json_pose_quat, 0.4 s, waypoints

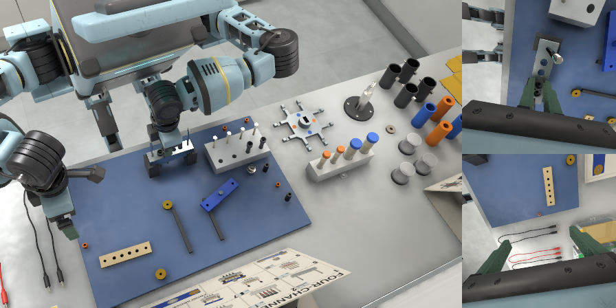R 514 -320 243, 0 1 -100, 99 -10 0, 110. L 388 -35 104, 0 0 -100, 100 -9 -1, 16. Base. Camera 943 -278 1066, -41 34 -85, 50 86 11
{"right": {"position": [0.514, -0.320, 0.243], "rotation": [0.003, -0.742, -0.670, -0.003], "gripper": 0.110}, "left": {"position": [0.388, -0.035, 0.104], "rotation": [0.002, -0.739, -0.674, 0.001], "gripper": 0.016}, "base": [0.000, 0.000, 0.000]}

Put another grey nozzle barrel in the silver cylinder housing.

{"right": {"position": [0.513, -0.320, 0.244]}, "left": {"position": [0.388, -0.035, 0.100], "rotation": [0.002, -0.738, -0.674, 0.001], "gripper": 0.030}}
